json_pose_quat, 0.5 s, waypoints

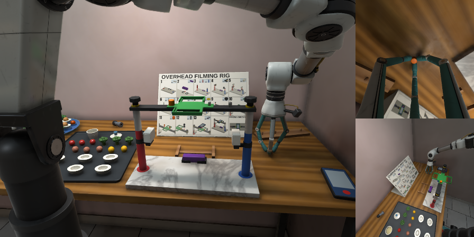R 466 -583 815, 1 0 -100, -31 95 0, 14, tips 0 -16 199, 10 6 199, -11 6 200. Base. Camera -346 -366 1253, 92 15 -35, 14 -99 -5
{"arm": {"position": [0.466, -0.583, 0.815], "rotation": [0.003, -0.157, 0.988, 0.000], "gripper": 0.014, "thumb": [0.000, -0.016, 0.199], "index": [0.010, 0.006, 0.199], "middle": [-0.011, 0.006, 0.200]}, "base": [0.000, 0.000, 0.000]}

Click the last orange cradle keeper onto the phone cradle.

{"arm": {"position": [0.466, -0.583, 0.814], "rotation": [-0.001, -0.158, 0.987, -0.002], "gripper": 0.000, "thumb": [0.000, -0.007, 0.196], "index": [-0.004, -0.002, 0.194], "middle": [0.004, -0.002, 0.194]}}
